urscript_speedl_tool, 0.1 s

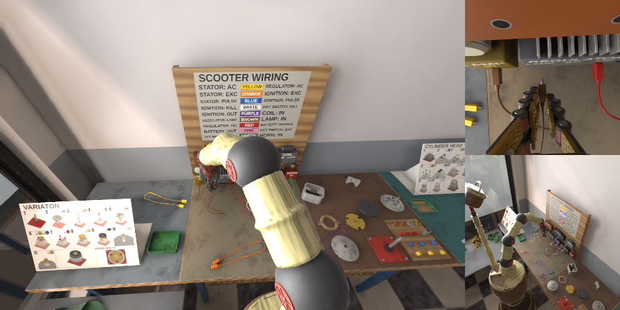R -106 767 631, 0 98 22, 100 -1 5, 11. Base. Camera 863, 0 65 76, 100 0 0

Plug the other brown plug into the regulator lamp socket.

speedl(in_tool([0.000, 0.000, 0.000, 0.00, 0.00, 0.00]), a=5)
rq_move(254)
set_base([0.000, 0.000, 0.00])
